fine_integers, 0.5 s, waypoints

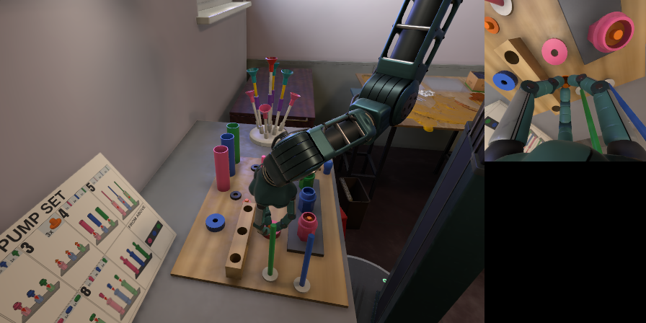R 268 301 86, 0 0 -100, -80 60 0, 10, tips 0 -11 152, 12 7 153, -14 8 153. Base. Camera 99 685 549, 44 -70 -56, -85 -52 -2
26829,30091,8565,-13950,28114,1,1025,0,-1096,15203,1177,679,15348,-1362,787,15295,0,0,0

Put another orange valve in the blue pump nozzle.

24333,19558,13139,-13464,28428,-54,0,0,-270,14778,-30,-25,14630,-191,74,14622,-11,0,0
